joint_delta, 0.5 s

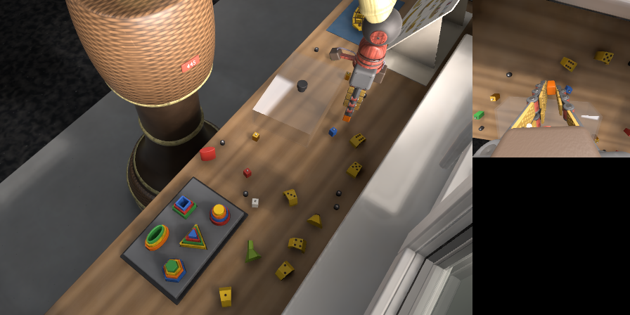R joints -27 44 33 78 0 25 2, 568 271 841, 0 0 -100, 41 -91 0, 19. Torso joints 372. Base. Camera 859 -409 1684, -39 34 -85, 68 74 -2

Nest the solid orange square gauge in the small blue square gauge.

R565382519603498495458481
